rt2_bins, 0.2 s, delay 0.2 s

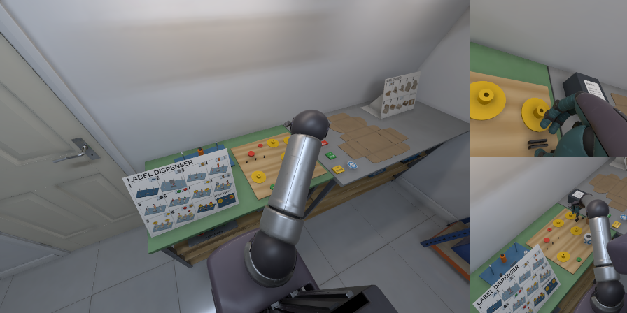R 561 -494 98, 0 1 -100, 85 -53 0, 28, tips 15 26 124, 24 68 125, 6 68 125, -10 40 66, -21 39 59. Base. Camera 15 122 763, 62 -25 -75, -37 -93 0

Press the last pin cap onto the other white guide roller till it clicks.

0 124 115 124 128 129 120 183 128 128 128 128 128 128 128 128 128 128 128 128 128 128 128 128 128 128
